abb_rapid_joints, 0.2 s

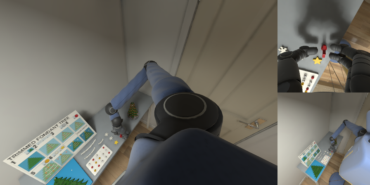R joints 70 55 -111 127 -65 -32 -41, 441 -276 26, -1 1 -100, -95 -32 0, 33, tips 0 -28 159, 15 27 160, -15 27 160. Torso joints 898. Base. Head -55 43. Camera 103 -77 899, 42 -60 -68, -82 -57 0
MoveAbsJ [69.5,54.6,-111.3,127.2,-64.9,-31.6,-41.2], vmax, fine, tool0;
g_MoveTo 32.6;
Set_thumb [0.0,-28.3,158.9];
Set_index [15.2,26.8,159.7];
Set_middle [-15.2,26.8,160.5];
Set_torso [897.8];
Set_base [0.0,0.0,0.0];
Set_head [-55.3,42.6];

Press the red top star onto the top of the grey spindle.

MoveAbsJ [69.5,54.7,-111.3,127.2,-64.7,-31.8,-41.3], vmax, fine, tool0;
g_MoveTo 31.1;
Set_thumb [0.0,-26.2,158.9];
Set_index [15.2,24.9,160.2];
Set_middle [-15.2,24.3,160.5];
